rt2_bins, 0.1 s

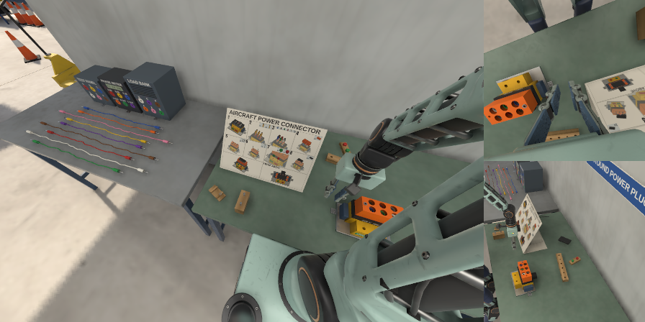R 320 -64 172, -1 -1 -100, 6 100 -1, 24. Base. Camera -11 159 699, 55 20 -81, 33 -94 0

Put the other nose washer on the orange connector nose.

0 125 147 126 127 128 126 211 128 128 128
